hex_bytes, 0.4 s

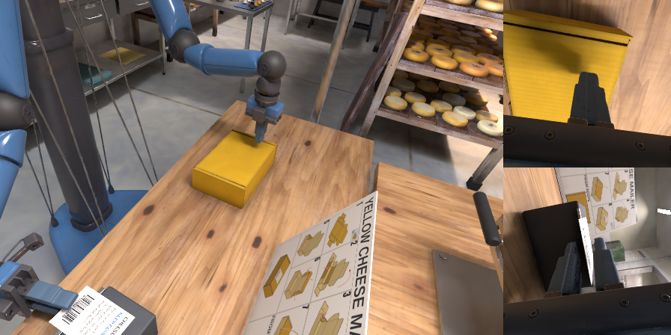R -247 567 267, 98 0 -21, 0 -100 0, 20. L 92 526 785, 0 100 0, 90 0 -43, 0. Base. Camera 643, 8 63 77, 99 -13 0

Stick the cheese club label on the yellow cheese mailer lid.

7FE7F6805800800800DF6800800800800800800FEF800800800
